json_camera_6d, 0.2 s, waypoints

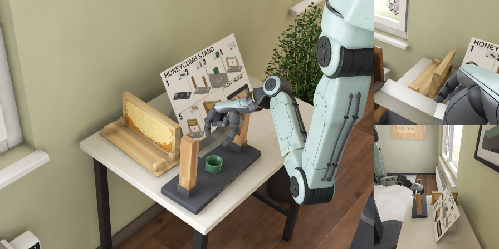R 98 39 1694, -31 88 36, -77 -46 45, 33, tips 19 20 149, 20 90 150, 8 54 75, -13 52 67. Base. Camera 1233, 5 -79 -61
{"arm": {"position": [0.098, 0.039, 1.694], "rotation": [-0.558, 0.141, -0.818, -0.770, -0.455, 0.447], "gripper": 0.033, "thumb": [0.019, 0.020, 0.149], "index": [0.020, 0.090, 0.150], "middle": [0.008, 0.054, 0.075], "ring": [-0.013, 0.052, 0.067]}, "base": [0.000, 0.000, 0.000]}

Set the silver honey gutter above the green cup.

{"arm": {"position": [0.096, 0.066, 1.715], "rotation": [-0.558, 0.112, -0.823, -0.762, -0.462, 0.454], "gripper": 0.018, "thumb": [0.020, 0.028, 0.148], "index": [0.021, 0.082, 0.149], "middle": [0.008, 0.053, 0.076], "ring": [-0.013, 0.052, 0.067]}, "base": [0.001, 0.000, 0.000]}
